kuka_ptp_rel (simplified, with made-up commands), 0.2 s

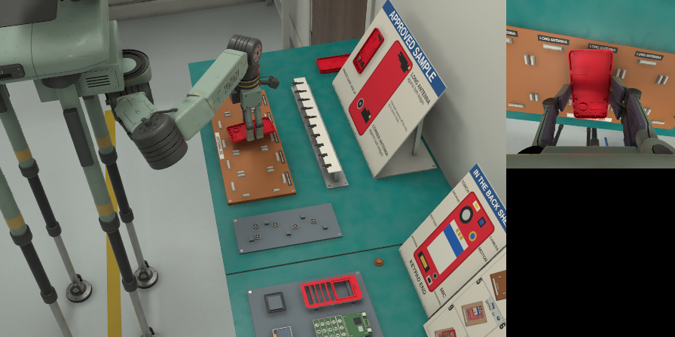R joints 83 108 -72 136 -65 89 47, 530 -54 54, 0 0 -100, 14 -99 0, 64. Torso joints 550. Base. Camera 366 -1396 1203, 9 71 -70, 98 -17 -5

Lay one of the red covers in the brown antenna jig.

PTP_REL {A1 2.47, A2 0.13, A3 -0.95, A4 1.51, A5 -0.45, A6 -1.01, A7 4.54}
GRIP(54.4)
